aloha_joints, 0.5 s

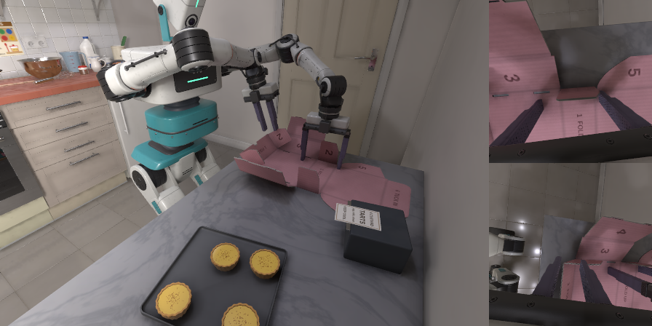R joints 110 -7 -97 97 -88 72 13, 360 154 886, 24 17 -96, 97 1 25, 40. L joints 105 14 -124 61 -61 72 -45, 584 138 815, 0 0 -100, 99 13 0, 117. Torso joints 261. Base. Camera 811 -627 1242, -52 70 -50, 81 59 -1
[1.835, 0.251, -2.166, 1.069, -1.069, 1.260, -0.784, 0.91, 1.912, -0.124, -1.694, 1.695, -1.535, 1.263, 0.234, 0.31, 0.261, 0.000, 0.000, 0.000]

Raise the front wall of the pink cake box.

[1.826, 0.253, -2.181, 1.097, -1.090, 1.219, -0.760, 0.91, 1.948, -0.037, -1.802, 1.804, -1.742, 1.161, 0.345, 0.31, 0.260, 0.000, 0.000, 0.000]
